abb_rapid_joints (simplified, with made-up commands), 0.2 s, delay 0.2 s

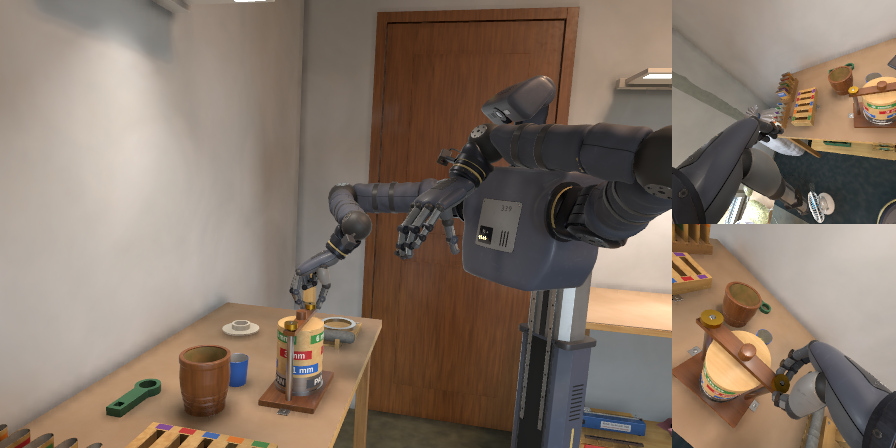R joints 84 50 -97 123 45 -90 103, 485 -204 188, 0 1 -100, 90 -44 0, 21, tips 14 29 124, 23 65 125, 6 64 124, -10 42 56, -22 42 51. L joints 115 50 -88 136 81 -91 85, 401 143 383, 0 0 -100, -100 0 0, 96, tips 15 12 123, 21 -106 124, 4 -106 125, -13 -107 122, -28 -104 102. Torso joints 747. Base. Camera 914 846 528, -42 -90 -12, -91 42 4
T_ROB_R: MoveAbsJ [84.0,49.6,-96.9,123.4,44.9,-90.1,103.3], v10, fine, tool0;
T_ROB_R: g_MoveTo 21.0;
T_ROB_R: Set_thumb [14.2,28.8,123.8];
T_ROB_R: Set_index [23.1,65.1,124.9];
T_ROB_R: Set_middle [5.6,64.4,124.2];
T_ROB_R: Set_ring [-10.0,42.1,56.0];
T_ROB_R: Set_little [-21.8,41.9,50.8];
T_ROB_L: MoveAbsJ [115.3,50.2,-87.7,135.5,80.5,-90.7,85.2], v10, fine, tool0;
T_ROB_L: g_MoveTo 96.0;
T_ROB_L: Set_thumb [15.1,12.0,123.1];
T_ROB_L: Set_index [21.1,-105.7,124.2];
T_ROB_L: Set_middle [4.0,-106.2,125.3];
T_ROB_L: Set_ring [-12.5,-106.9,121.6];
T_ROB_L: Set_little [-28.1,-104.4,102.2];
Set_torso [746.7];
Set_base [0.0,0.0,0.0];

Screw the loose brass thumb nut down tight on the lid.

T_ROB_R: MoveAbsJ [83.2,43.3,-95.4,119.0,49.0,-102.6,118.5], v150, fine, tool0;
T_ROB_R: g_MoveTo 6.1;
T_ROB_R: Set_thumb [20.0,57.1,112.7];
T_ROB_R: Set_index [21.8,51.4,120.7];
T_ROB_R: Set_middle [6.1,53.7,120.1];
T_ROB_R: Set_ring [-10.1,43.6,55.3];
T_ROB_R: Set_little [-21.4,41.9,50.7];
T_ROB_L: MoveAbsJ [115.2,50.2,-87.8,135.6,80.4,-90.6,85.3], v10, fine, tool0;
Set_base [0.1,0.0,0.0];
